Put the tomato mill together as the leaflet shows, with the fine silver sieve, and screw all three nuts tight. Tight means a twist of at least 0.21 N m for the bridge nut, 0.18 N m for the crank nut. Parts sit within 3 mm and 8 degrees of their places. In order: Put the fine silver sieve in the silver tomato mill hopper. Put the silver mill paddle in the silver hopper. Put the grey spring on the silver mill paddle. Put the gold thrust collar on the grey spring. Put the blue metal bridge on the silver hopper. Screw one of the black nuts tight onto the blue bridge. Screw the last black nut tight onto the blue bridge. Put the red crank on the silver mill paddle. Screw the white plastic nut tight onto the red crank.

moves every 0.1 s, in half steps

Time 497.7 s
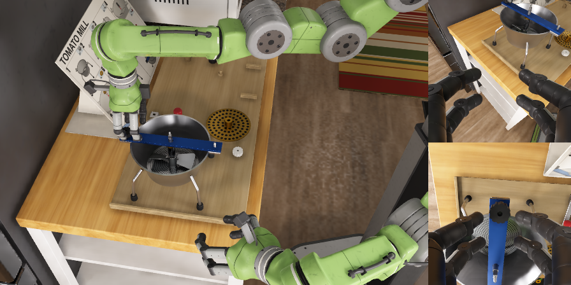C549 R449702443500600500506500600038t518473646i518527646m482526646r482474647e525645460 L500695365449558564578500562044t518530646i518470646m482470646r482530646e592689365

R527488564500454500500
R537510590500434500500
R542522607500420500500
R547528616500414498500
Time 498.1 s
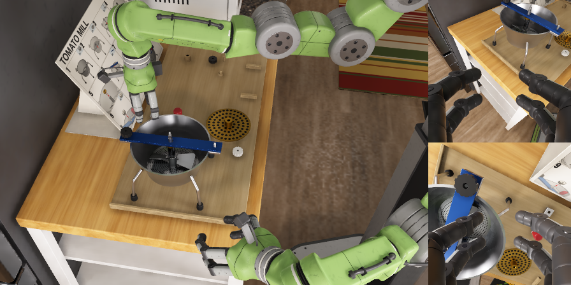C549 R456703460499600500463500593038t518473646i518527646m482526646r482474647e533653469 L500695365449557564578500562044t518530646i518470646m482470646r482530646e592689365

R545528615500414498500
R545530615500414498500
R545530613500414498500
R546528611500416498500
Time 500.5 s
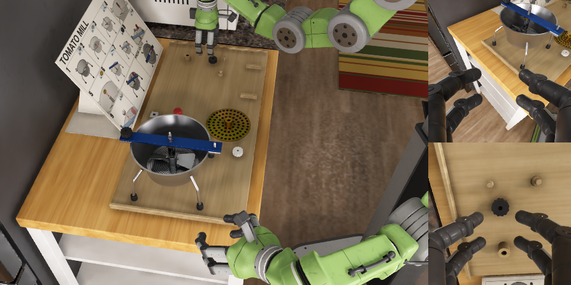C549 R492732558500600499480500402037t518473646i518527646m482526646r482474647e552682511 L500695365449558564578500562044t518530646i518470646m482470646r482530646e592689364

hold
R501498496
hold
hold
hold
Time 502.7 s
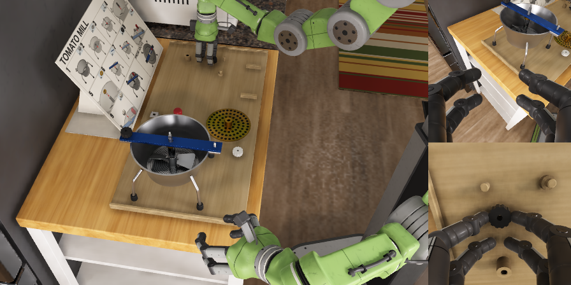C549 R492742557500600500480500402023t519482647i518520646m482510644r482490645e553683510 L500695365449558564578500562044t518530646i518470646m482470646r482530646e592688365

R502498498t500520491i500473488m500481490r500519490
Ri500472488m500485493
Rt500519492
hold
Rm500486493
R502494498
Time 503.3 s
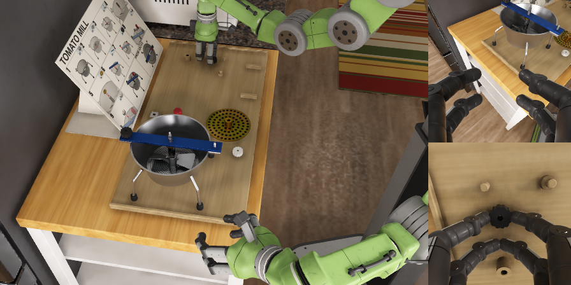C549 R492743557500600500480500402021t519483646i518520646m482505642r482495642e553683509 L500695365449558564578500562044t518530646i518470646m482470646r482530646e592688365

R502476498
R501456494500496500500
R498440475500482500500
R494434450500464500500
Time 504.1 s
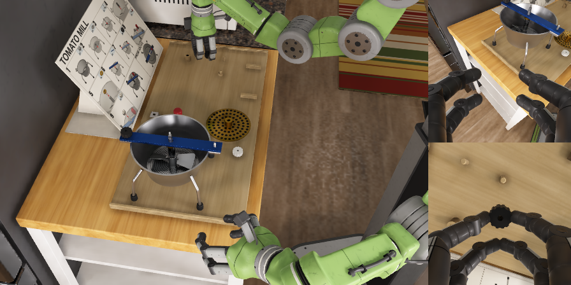C549 R488723536500600501536501407021t519483646i518520646m482505642r482495642e553682499 L500695365449558564578500562044t518530646i518470646m482470646r482530646e592688365

R482450383498412500500
R484450383498414498500
R488452384498414498500
R492454381498412498500
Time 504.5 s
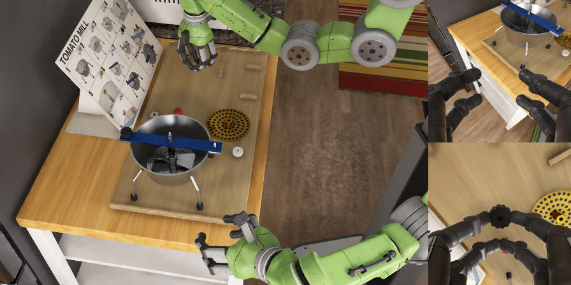C549 R485714514500600501580501439021t519483646i518520646m482505642r482495642e554678489 L500695365449558564578500562044t518530646i518470646m482470646r482530646e592688365

R497456380498412500500
R501460378498414500500
R507464377498414498500
R513468376498416498500
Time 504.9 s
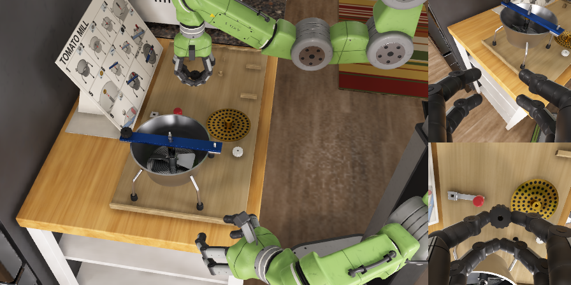C549 R485704486500600501600500506021t519483646i518520646m482505642r482495642e556670479 L500695365449558564578500562044t518530646i518470646m482470646r482530646e592688365

R519472377498418500500
R524478376498420500500
R531482382498428500500
R536488388498436498500
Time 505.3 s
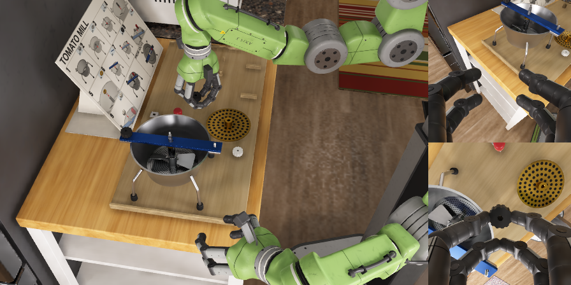C549 R489699460500600501581500559021t519483646i518520646m482505642r482495642e561665471 L500695365449558564578500562044t518530646i518470646m482470646r482530646e592688365

R538494401498448498500
R539498413498458500500
R542502420498466500500
R543502426498472500500
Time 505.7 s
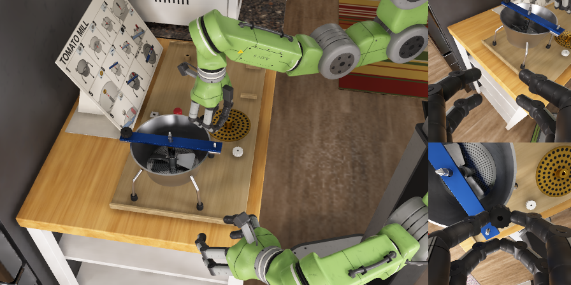C549 R497699441500600501557499582021t519483646i518520646m482505642r482495642e565664465 L500695365449558564578500562044t518530646i518470646m482470646r482530646e592688365

R537504441498480498500
R528504458498486498500
R516502478
hold
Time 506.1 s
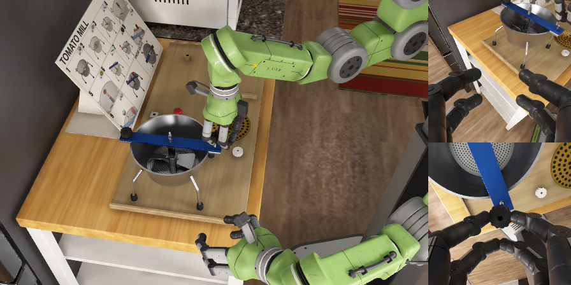C549 R503699431500600501548499588021t519483646i518520646m482505642r482495642e568664462 L500695365449558564578500562044t518530646i518470646m482470646r482530646e592688365

hold
hold
hold
hold
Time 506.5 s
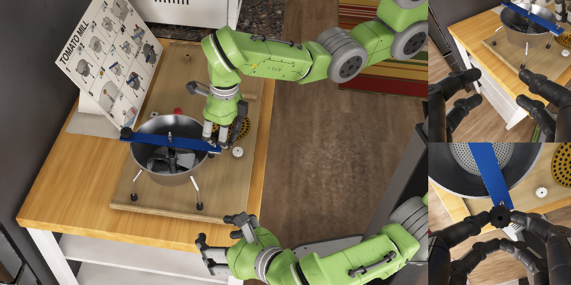C549 R503700431501600500548500588021t519483646i518520646m482505642r482495642e568664463 L500695365449558564578500562044t518530646i518470646m482470646r482530646e592688365

R501498504
hold
hold
hold
R501506504
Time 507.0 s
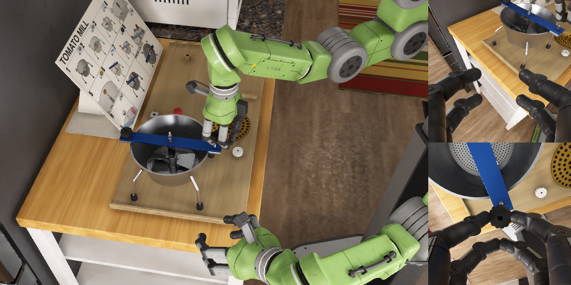C549 R503700431501600500548500588021t519483646i518520646m482505642r482495642e568664463 L500695365449558564578500562044t518530646i518470646m482470646r482530646e592688365

R499514508500500502500
R499520508
R499520506
R499520504
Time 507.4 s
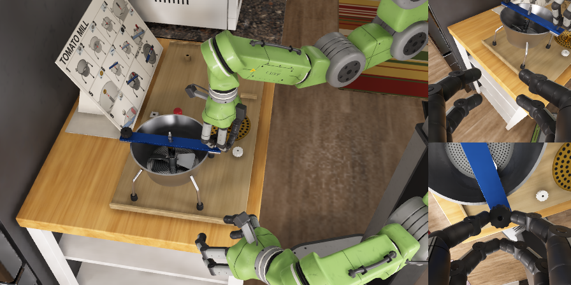C549 R502704432500600500548500588021t519483646i518520646m482505642r482495642e568668463 L500695365449558564578500562044t518530646i518470646m482470646r482530646e592688365

R502518502
hold
hold
hold
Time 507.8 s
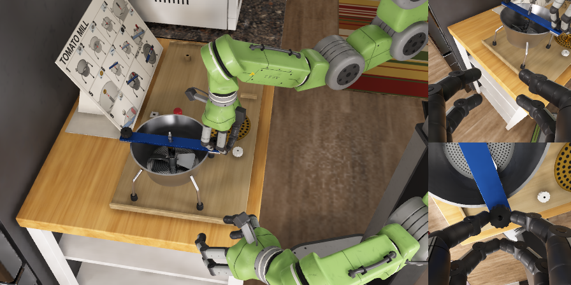C549 R502706432500600500548500588021t519483646i518520646m482505642r482495642e568670463 L500695365449558564578500562044t518530646i518470646m482470646r482530646e592688365

R500498498500522500500
R497498495500550500500
R493498495500580500500
R489498494500602500500
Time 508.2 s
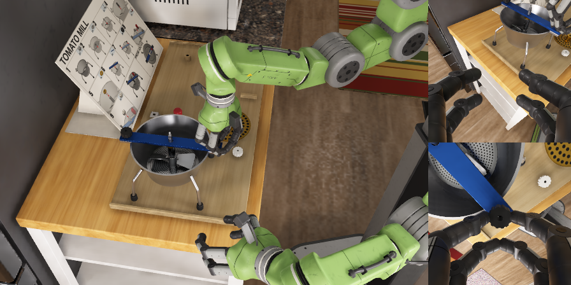C549 R501706431500600500580500560021t518482646i518519646m482505642r482495642e567668463 L500695365449558564578500563044t518530646i518470646m482470646r482530646e592688365

R487498496500612500500
R486498500500614502500e490484496
R485498504500614502500e490492496
R487498506500614500500e486494498
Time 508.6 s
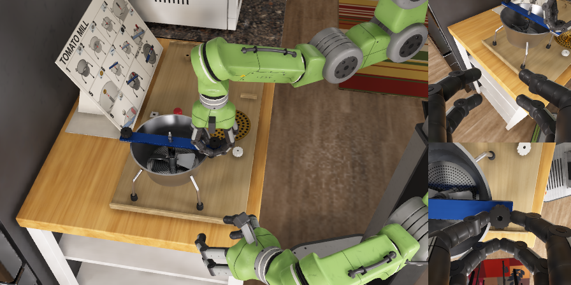C549 R497706430500600500598500480021t518482646i518519646m482505642r482495642e565664462 L500695365449558564578500562044t518530646i518470646m482470646r482530646e592688365

R488498510500616500500e488496498
R490498512500614500500e490498500
R493498517500614500500e491500503
R497498518500614500500e493500503
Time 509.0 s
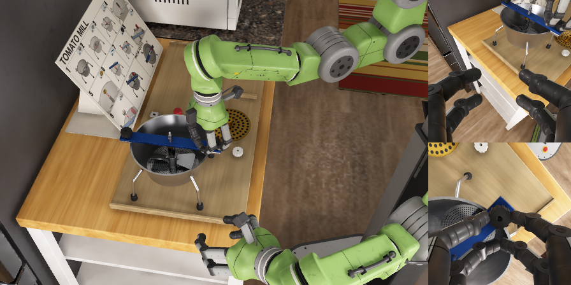C549 R494706433500600500551500414021t518482646i518519646m482505642r482495642e563663462 L500695365449558564578500563044t518530646i518470646m482470646r482530646e592687365

R501498518500614500500e497500504
R503498519500614500500e499502506
R507498519500614500500e501502506
R511498518500614500500e505504507
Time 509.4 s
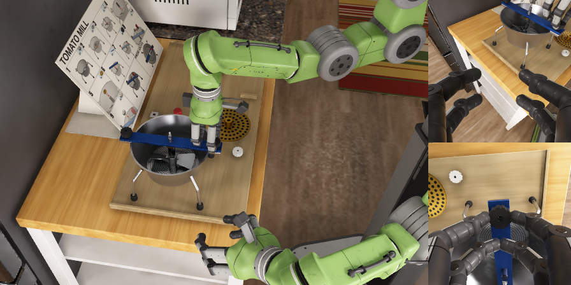C549 R494706436500600500470500405021t518483646i518520646m482505642r482495642e563664463 L500695365449558564578500562044t518530646i518470646m482470646r482530646e592688365

R516498515500614500500e509504506
R518498513500614500500e509506506
R519500509500616500500e509506506
R521498508500614498500e509504506
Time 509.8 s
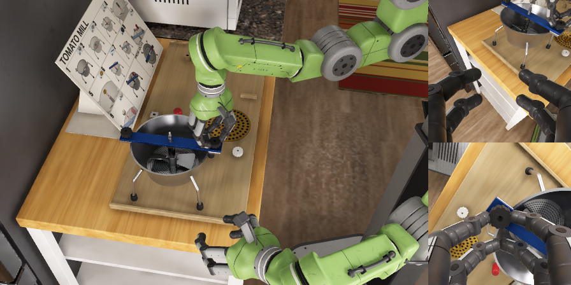C549 R496706439500600500409500460021t518483646i518520646m482505642r482495642e566665465 L500695365449558564578500562044t518530646i518470646m482470646r482530646e592688365

R522498502500614498500
R522500500500614500500
R521498496500614500500
R520498491500614500500
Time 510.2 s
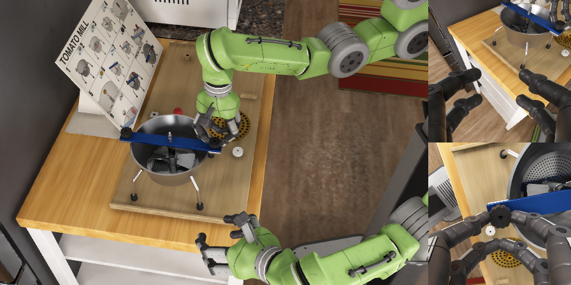C549 R500706439500600500409500541021t518483646i518520647m482505642r482495642e569664466 L500695365449558564578500562044t518530646i518470646m482470646r482530646e592688365

R516500489500614500500
R515500486500610500500
R510498488500594500500
R508498489500574500500t500514495i500478492m500489495r500511495
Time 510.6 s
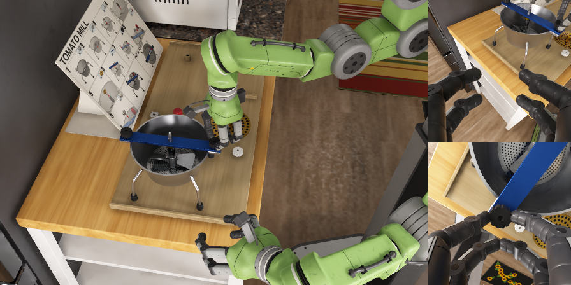C549 R502706436500600500461500592021t518483646i518520647m482505642r482495642e571664466 L500695365449558564578500562044t518530646i518470646m482470646r482530646e592688365

R505500493500550500500t500505499i500492498m500496499r500504499
R503500496498532500500t500499500i500501500m500501500r500499500
Rt500499500m500501500
R504500501500502500500t500498499i500501499m500502499r500499499
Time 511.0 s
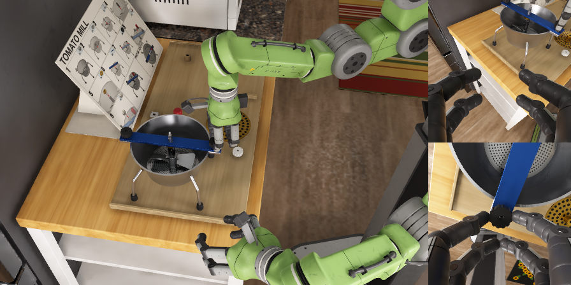C549 R503706435500600500480500598025t518481647i518522647m482507643r482493643e571664465 L500695365449558564578500562044t518530646i518470646m482470646r482530646e592688365

R502500502500486500500t500498500i500502500m500502500r500498500
R501498506500466500500t500495500i500505500m500508501r500492501
R498498512500430500500t500494500i500507500m500514503r500486503
R495498515500400500500i500504500m500514503r500486503
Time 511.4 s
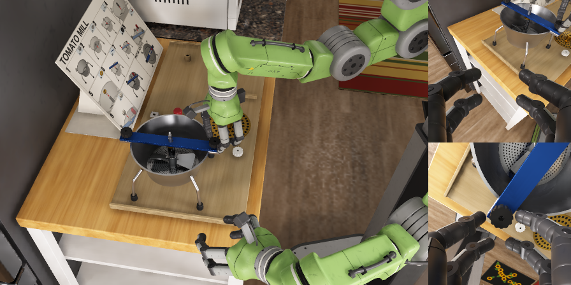C549 R502706437501600500446500584037t518475647i518528647m482517645r482483645e570665465 L500695365449558564578500562044t518530646i518470646m482470646r482530646e592688365

R491498517500386500500i500500499m500510502r500490502
R487498514500382500500i500498500m500506501r500494501
R484498509500382500500i500498500
R485500505498382500500m500502501e484504497
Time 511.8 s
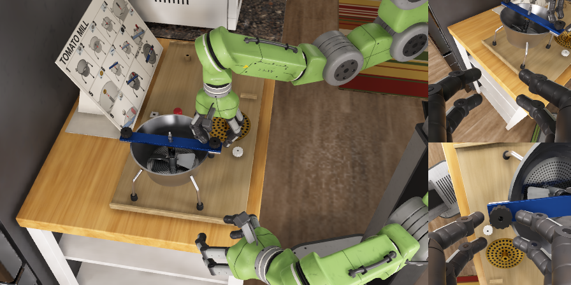C549 R499706439500600500401500514036t518474646i518527647m482525646r482475646e567669465 L500695365449558564578500563044t518530646i518470646m482470646r482530646e592688365

R486500502498382500500e486496498
R484500499500384500500e487494496
R487498496500382500500e483494493
R488498490500382502500e485496493
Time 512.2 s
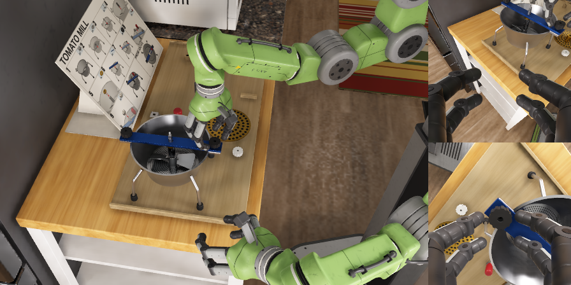C549 R495706438501600500425501433036t518474646i518526647m482526647r482475646e564667464 L500695365449558564578500562044t518530646i518470646m482470646r482530646e592687365

R490498486500382502500e489496492
R495498485500384500500e489496492
R498498486500382500500e491496492
R501500484498382500500e495496493
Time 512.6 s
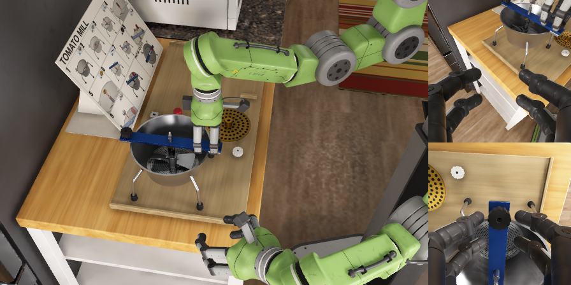C549 R494706435500600501502501400036t518474646i518526647m482526647r482475646e562667463 L500695365449558564578500562044t518530646i518470646m482470646r482530646e592687365

R505498485498382500500e497498493
R509498485500382502500e499502494
R513498486500382502500e503504494
R516498489500382500500e505502497
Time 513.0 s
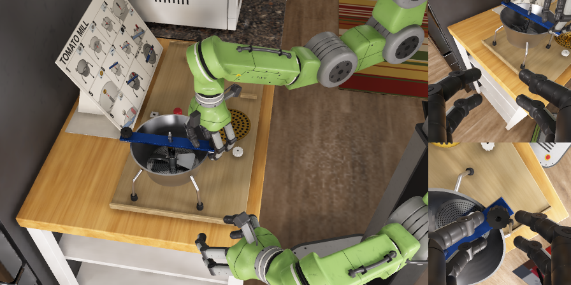C549 R496706431500600500578500437036t518474646i518526647m482526647r482475646e563667462 L500695365449558564578500563044t518530646i518470646m482470646r482530646e592687365

R517498493500384500500e506502499
R519500495500384500500e510506502
R520500499500382500500e512506502
R520498503500382500500e513504504
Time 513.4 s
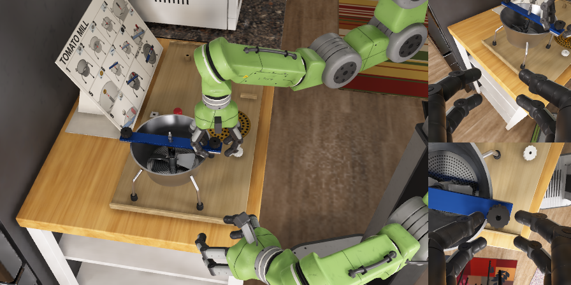C549 R499706430500600500598500518036t518474646i518526647m482526647r482475646e565668462 L500695365449558564578500562044t518530646i518470646m482470646r482530646e592688365

R519500509498382500500e513506506
R516498511498388500500e511506506
R512498510500408500500
R509500508500432500500t500503500i500497500m500497500r500502501
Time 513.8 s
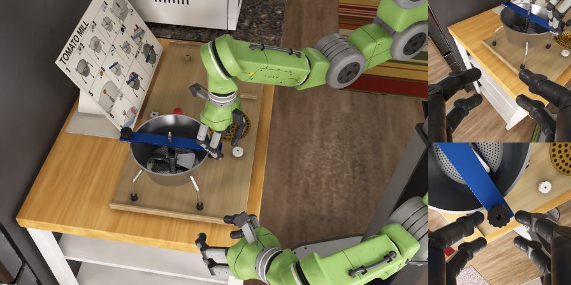C549 R502706432500600499560501580036t518474646i518526647m482526647r482475646e568669463 L500695365449558564578500562044t518530646i518470646m482470646r482530646e592688365

R505500507500458500500t500508500i500492500m500491500r500507501
R503498505500478500500t500512500i500488500m500488500r500511500
Rt500502499i500497499m500496499r500504499
R504500503500498500500t500506497i500490496m500491496r500509496
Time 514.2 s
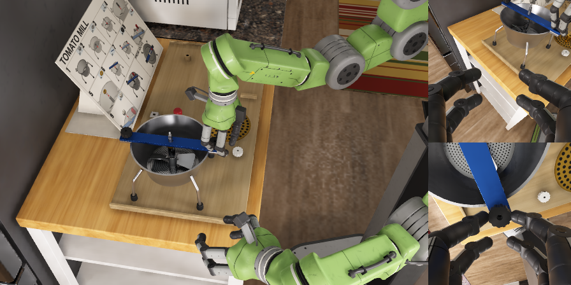C549 R502706432500600499547501588025t518480647i518521647m482516646r482483646e568670463 L500695365449558564578500562044t518530646i518470646m482470646r482530646e592688365

Rt500513494i500480491m500484492r500516492
Rt500517493i500475489m500479490r500521490
Rt500517493m500486493r500514493
Rt500516494i500478492m500492497r500508497
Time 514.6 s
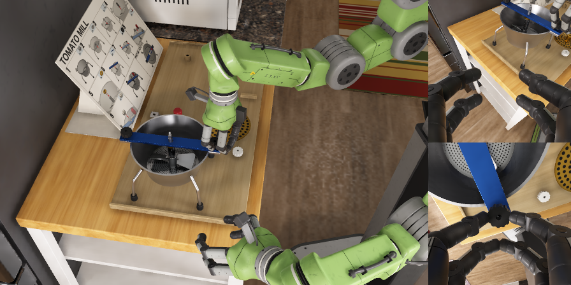C549 R502706433500600499547501588022t518481646i518519646m482505641r482494641e568670464 L500695365449558564578500562044t518530646i518470646m482470646r482530646e592688365

R500498500500504500500t500510497i500488496m500500501r500500501
R498498498500524500500t500509498i500489497m500502502r500498502
R497498495500548500500m500501501r500499501
R493498493502576498500
